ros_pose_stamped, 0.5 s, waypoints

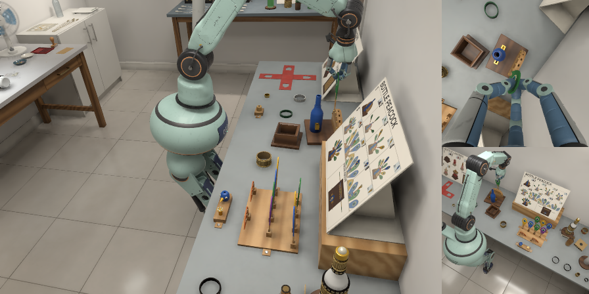R 514 54 1061, -2 25 -97, 99 10 1, 0, tips 0 -8 146, 6 5 145, -5 5 146. Base. Camera 400 -1211 1650, -23 77 -59, 97 23 -8
pose: {position: {x: 0.5143, y: 0.0544, z: 1.0613}, orientation: {x: -0.664, y: -0.737, z: -0.088, w: 0.093}}
gripper: {position: 0.0000}
thumb: {thumb_x: 0.0000, thumb_y: -0.0084, thumb_z: 0.1463}
index: {index_x: 0.0056, index_y: 0.0046, index_z: 0.1454}
middle: {middle_x: -0.0048, middle_y: 0.0046, middle_z: 0.1457}
base: {forward: 0.0000, left: 0.0000, turn_left: 0.000}

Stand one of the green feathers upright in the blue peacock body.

pose: {position: {x: 0.5387, y: 0.0852, z: 1.0586}, orientation: {x: -0.656, y: -0.743, z: -0.092, w: 0.099}}
gripper: {position: 0.0197}
thumb: {thumb_x: 0.0000, thumb_y: 0.0131, thumb_z: 0.1330}
index: {index_x: -0.0175, index_y: -0.0111, index_z: 0.1263}
middle: {middle_x: 0.0181, middle_y: -0.0104, middle_z: 0.1267}
